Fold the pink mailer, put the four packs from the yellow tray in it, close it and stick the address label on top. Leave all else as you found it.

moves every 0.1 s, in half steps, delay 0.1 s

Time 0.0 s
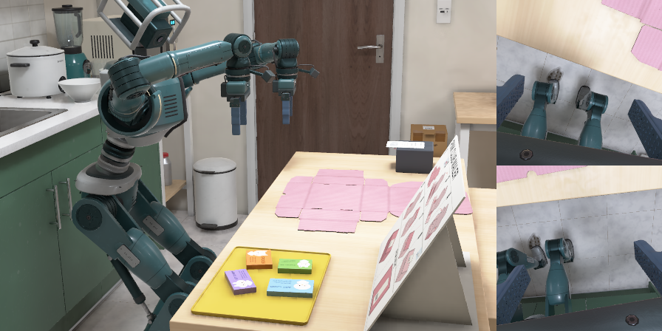C516 R496601702499600500488500401110e432560665 L531613786500600500488500401110e506571855

hold
R500494500 L500494500
R500480500e500482500 L500480500e500482500
R500464500e500464500 L500464500e500464500
R500454500e500454500 L500454500e500454500
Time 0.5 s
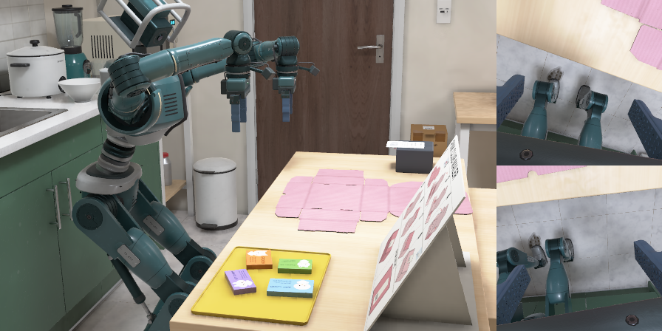C516 R496597702499600500488500401110e432556665 L531609786500600500488500401110e506567855

R500454500e500456500 L500454500e500454500
R500458500e500458500 L500458500e500456500
R500472500e500466500 L500472500e502466501
R500488500 L500488500
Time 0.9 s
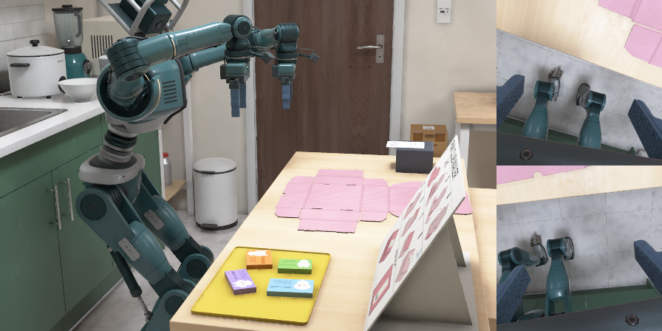C516 R496588702499600500488500401110e432547665 L531600786500600500488500401110e506558855

hold
hold
hold
hold
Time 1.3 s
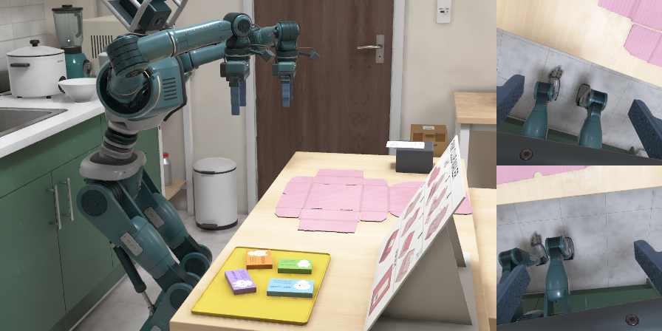C516 R496588702499600500488500401110e432547665 L531600786500600500488500401110e506557855

hold
B503496499
B506490497
B510484495
B514479494
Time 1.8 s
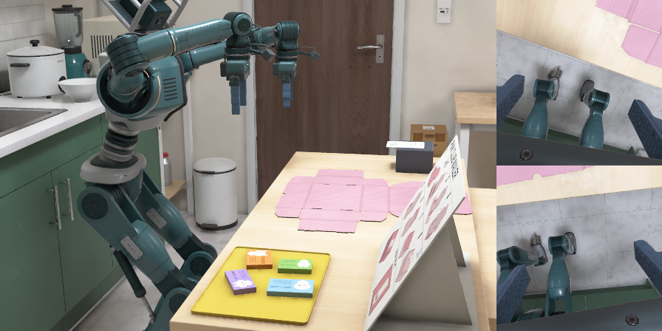C516 R497588699499600500488500401110e433546661 L533600783500600500488500401110e508557851

B518474493
B520470492
B522467491
B523465490
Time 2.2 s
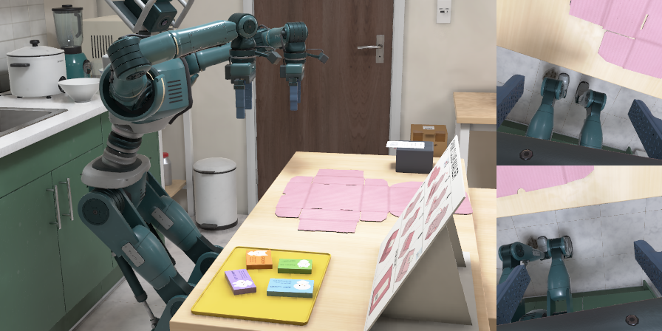C516 R501588684499600500485500401110e436547647 L539600767500600500485500401110e516557835

B524463489
B524464489
B523465490
B521467491
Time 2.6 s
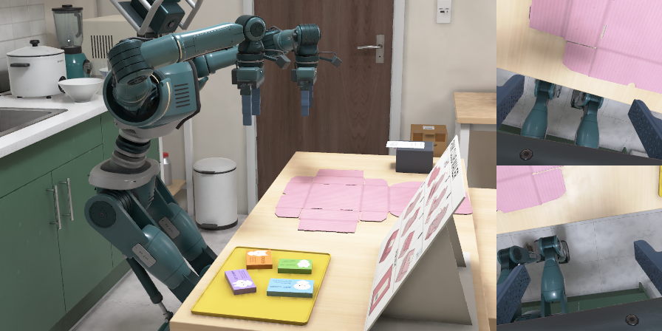C516 R506588665499600500482500402110e440547630 L546600746500600500482500402110e526557815

B519470492
B517474493
B514479494
B511484495
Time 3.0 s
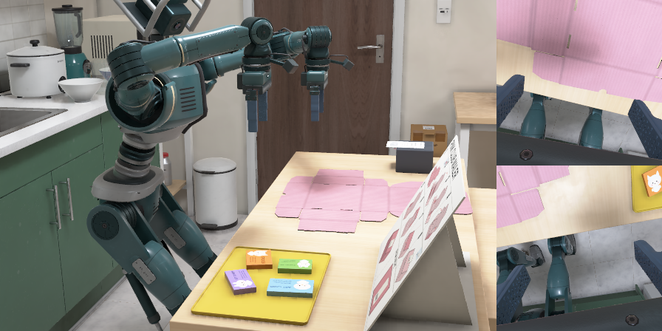C516 R509588649499600500480500402110e442547617 L551600730500600500480500402110e532557800

B507490497
hold
hold
hold
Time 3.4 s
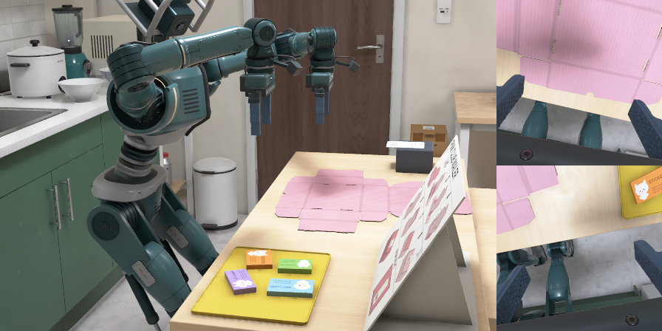C516 R510588645499600500479500402110e442547614 L553600725500600500479500402110e533557796

hold
hold
hold
hold
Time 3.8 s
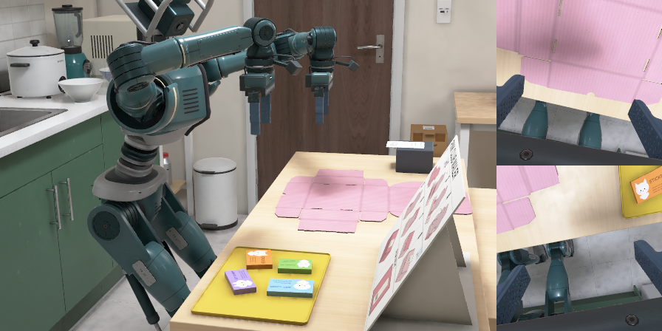C516 R510588645499600500479500402110e442547614 L553600725500600500479500402110e533557797

R533522507501500496460 L520516518501500496460
R568544516498500492460 L540530533498500492460
R584552521497500491460 L551538543497498491460
R582552520498500489460e560504515 L549538542497500491460
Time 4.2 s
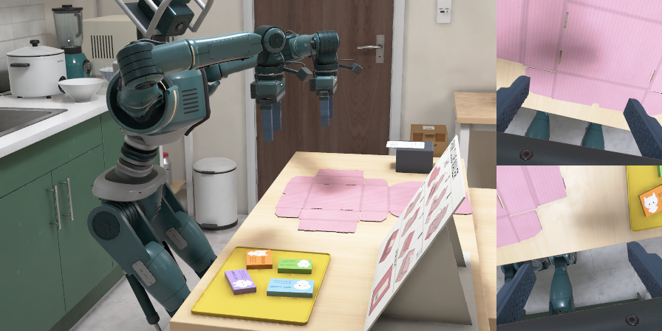C516 R521596647504600499479499402088e451545616 L560605731504600499480500402090e534560802

R581552519500498488460e560510515 L546536539499500490460
R581552519500498488460 L546538539499500490460
R582552520498500489460 L548538541498498489460
R582552520498500489460 L549536542498498489460
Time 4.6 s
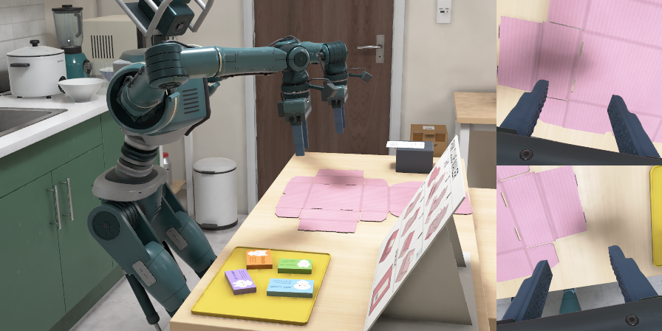C516 R538607651511599498480500402052e464547620 L570613740512599498480500402054e534564809

R582552520499500487460 L548536541498500489460
R582554520499500487460 L548536541499500490460
R582554520498500489466 L548536541499500490464
R582552520498498489500 L549536542498498489500
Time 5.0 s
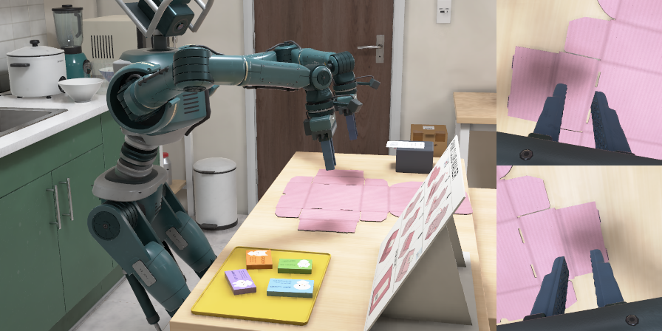C516 R556618655518598496480500402016e478551626 L580621748519598497480500402018e533569815

R582552520499498487500e558524540 L548538541498498489500
R576548519499500487500e552522541 L544534538498500492500
R548530510 L528520523499500494500
R517512504
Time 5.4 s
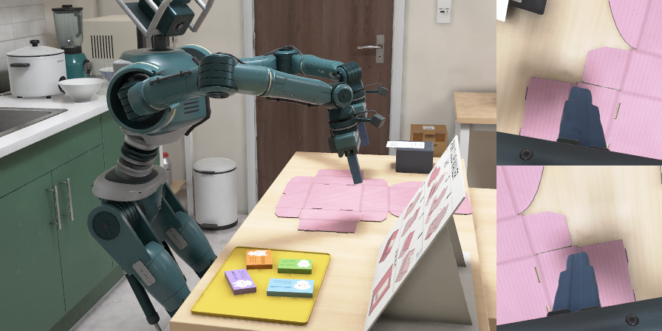C516 R570628658525597495481500402000e488555634 L589628756525597495481500402000e532572819

hold
hold
R509542497 L510542499
R519582496 L518582498
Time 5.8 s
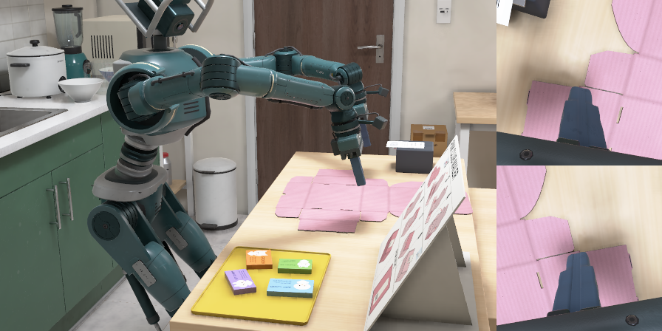C516 R571631658526596495481500402000e489557634 L590631755526597495481500402000e532574819

R522598495 L522596495
R519584496 L519580496
R511560498 L511560498
R506540499 L506542499
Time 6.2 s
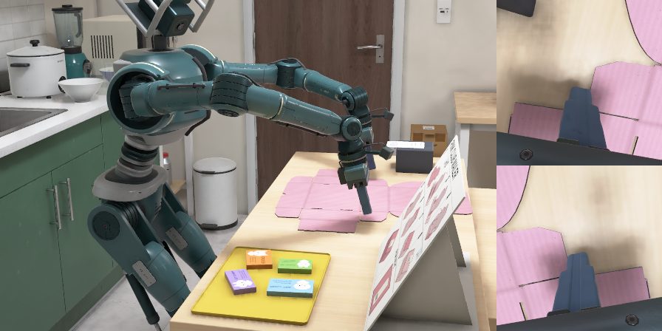C516 R575649657525597495481500402000e494567637 L594648755525597496481500402000e533582815

R503526499 L503526499
R501520498 L500518500
L500510500
hold
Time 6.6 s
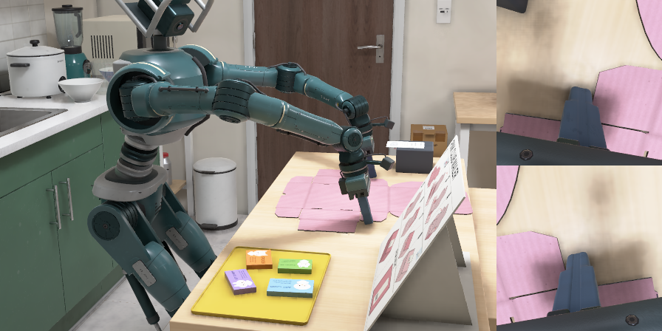C516 R575652657526596495481500402000e495570637 L594652755526596495481500402000e533584814

hold
R501504510 L497504491
R502502518 L497500483
R502494518 L496494481
R502486511 L499484490
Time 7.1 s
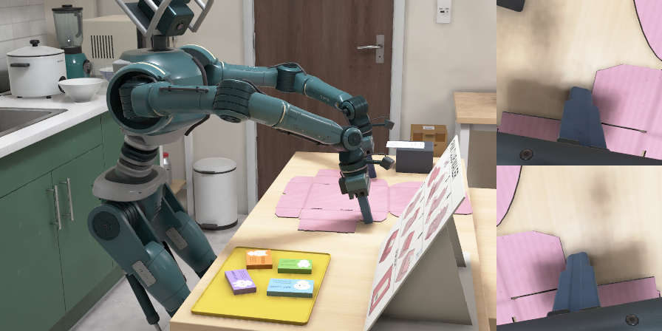C516 R575652659526596494481499402000e495569638 L593652753525597496481501402000e534584813

R501476510 L498476492
R501470513 L498470489
R502466516 L497468483
R503464521 L495464478
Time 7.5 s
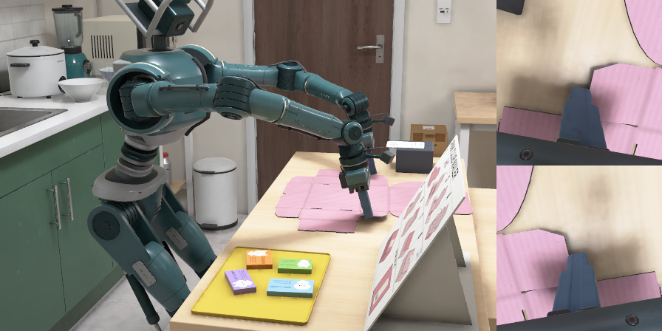C516 R575647659526597494481499402000e495566638 L593647752526597496481501402000e534581812

R505464529e504476512 L494462470
R505464537 L492462464
R507468545 L491468456
R507476552504498501500 L489476447497500501500
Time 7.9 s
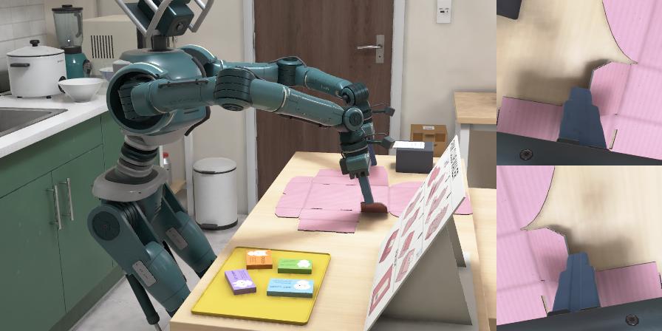C516 R576639664526596494480499402000e496562641 L592639747526597496481501402000e535578809

R508488558510498499500 L488488442492502502500
R511496560516498498500 L489498440483504503500
R512504558524496496500 L489512440475504505500
R510512554530494494500 L491512444468504505500
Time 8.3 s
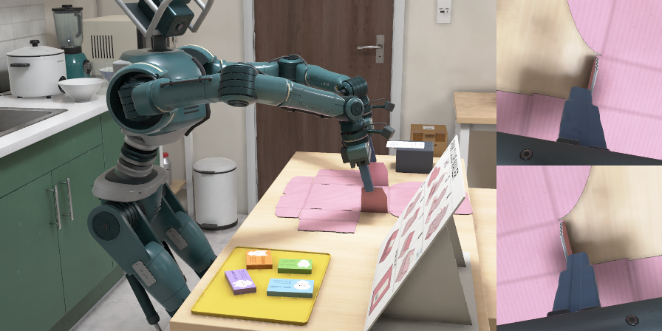C516 R579637676527596502482508402000e498563644 L590636735524596488480493402000e535579804

R509522549533496493500 L492522450468504505500
R508530543532496495500 L493530455469504504500
R507538533527496496500 L494538465473504504500
R506542523519498496500 L496542476479502503500
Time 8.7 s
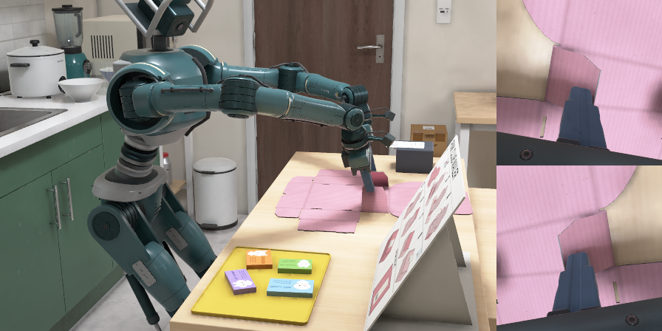C516 R580642687531592525486531406000e498572641 L588641725520592466478470407000e534587805

R505542515517498497500 L498542484482502502500
R502538508514498497500 L499540490486502503500
R501524503 L499526497492502502500
R498508499 L500506500498500499500
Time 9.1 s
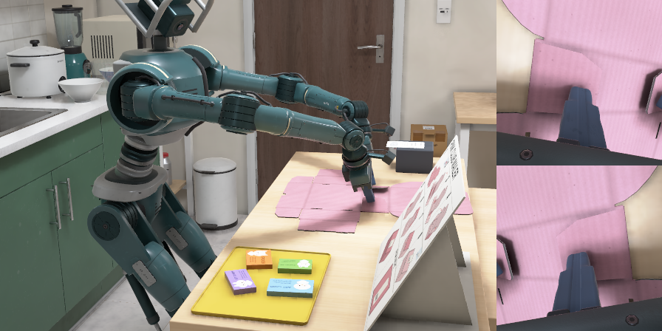C516 R581650690533587536488542410000e497579641 L588649722517588455478459412000e533593806

R497490493489502502500 L500488507513498499500
R497468483478502505500e508450513 L503468517523498498500
R495448471471504505500 L505448529529496495500
R491440458468504505500 L506440542532496495500
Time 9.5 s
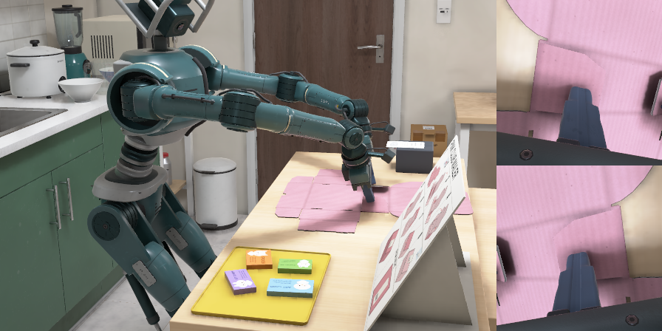C516 R581645687531591527487532406000e498571642 L588645724519591464478468408000e535586805

R487442439467504507500 L510442561532496495500
R482448421470504506500 L508448579532496495500e500444522
R463458418472504506500 L493458591529496495500
R440470427477504506500 L468468589524496499500
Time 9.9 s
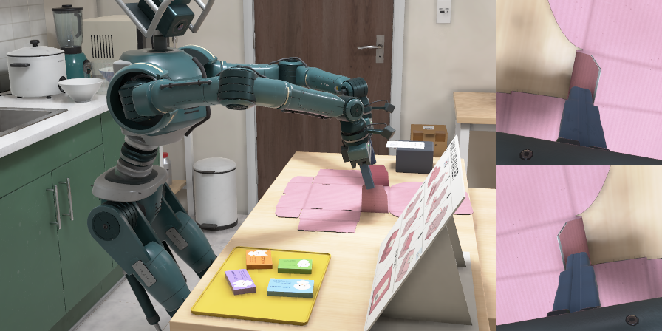C516 R577634673528596504483509402000e494559640 L590633738524596487480491402000e535575810

R419496456486502510500 L437496571514498507500
R406522484497500515500 L414522547507500514500
R398536498502500518500e462494463 L403538535505500518500
R397536500502500518500e462494466 L402538534502500518500
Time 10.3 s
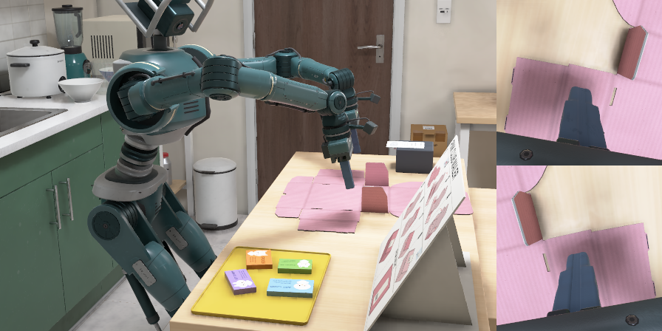C516 R559634665519598497481500402000e485556631 L576633752519598497481500402000e531574822

R396536502502500518500e464500467 L400536533502500518500
R396536502502500518500e463520462 L400536533502500518500
R396536499504500519500e460530459 L400538533504500519500
R405534500503500517500 L408536531502500518500
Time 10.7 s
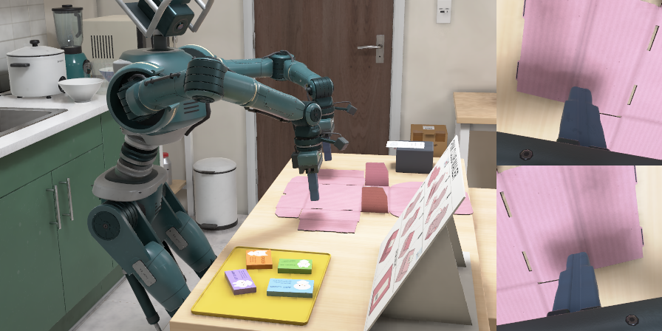C516 R537642666507600499481500402000e477559623 L555641760507600499481500402000e527577832

R441520499502500511500 L443522518501500513500
R478508500 L478510507
hold
hold
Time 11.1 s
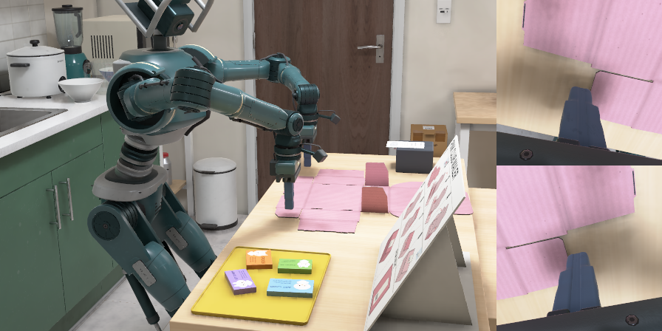C516 R526645666500600500481500402000e474560620 L545645764500600500481500402000e525579835

R499522502 L501520498
R497542501 L501540498
R498542499 L501542498
R500526500e504522498 L501528498
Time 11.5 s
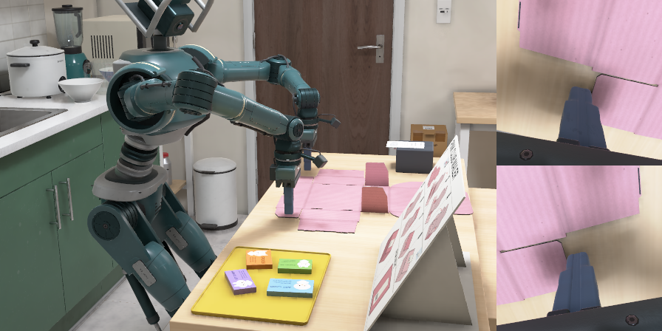C516 R526651666500600500481500402000e475563621 L545650764500600500481500402000e526582834

R502512508e508518503 L499514490
R503502517e508514503 L497502483
R503496517e507504504 L497496483
R503488507 L499486490
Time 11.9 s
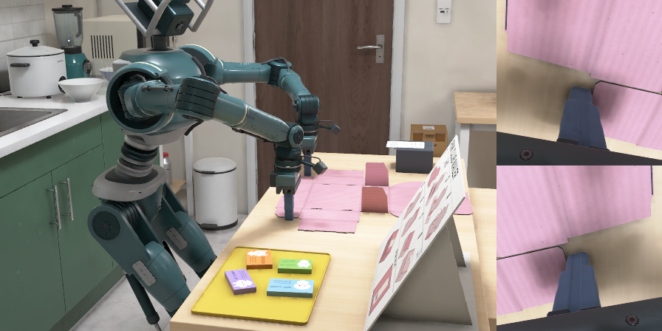C516 R526653668500600500481500402000e476566621 L545652762500600501481501402000e527582833

R502476508501500498500 L498476492
R502470511 L498470489
R502468516 L497468483
R503464521503500499500 L495464478
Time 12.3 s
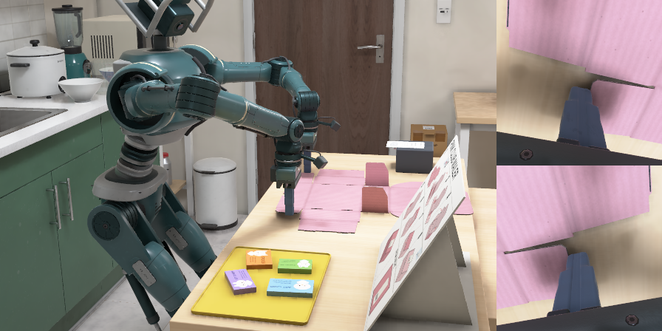C516 R526648669500600499481499402000e476563621 L545648761500600501481501402000e527580832

R505462529 L495462471
R506464538 L494464462
R507470548 L492470454
R508478553 L489478447496502499500e517486463
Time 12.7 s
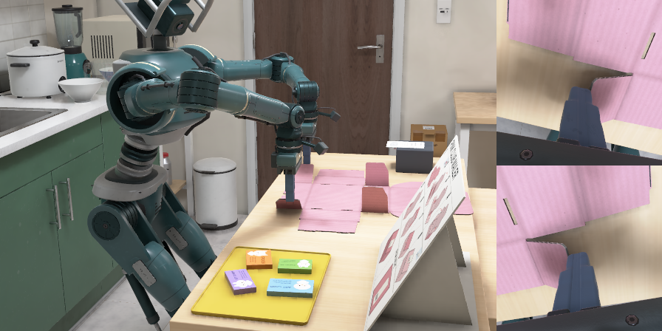C516 R527640674500600499480499402000e478560624 L544639756500600501481501402000e529577827

R511490557510500499500 L489488443490502501500e515494467
R511498560518500498500 L492492442483500503500e509502479
R509506559527500496500 L491502444475500505500
R509512556530498494500 L491510444469500504500
